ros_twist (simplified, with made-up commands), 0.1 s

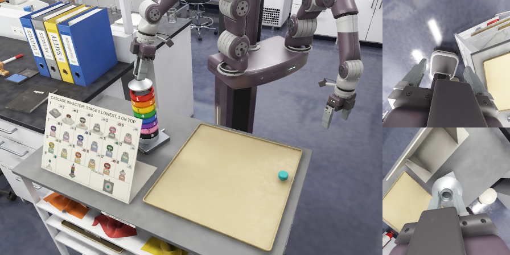R 56 -604 323, 0 -32 -95, -100 2 0, 31. L 449 35 107, 0 0 -100, 0 -100 0, 94. Base. Camera 1050 -918 877, -70 36 -62, 49 87 -4

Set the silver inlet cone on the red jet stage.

right_twist: {linear: {x: 0.000, y: 0.000, z: 0.000}, angular: {x: 0.00, y: 0.00, z: 0.00}}
right_gripper: {position: 0.022}
left_twist: {linear: {x: 0.000, y: 0.000, z: 0.000}, angular: {x: 0.00, y: 0.00, z: 0.00}}
left_gripper: {position: 0.094}
cmd_vel: {linear: {x: 0.000, y: 0.000}, angular: {z: 0.00}}
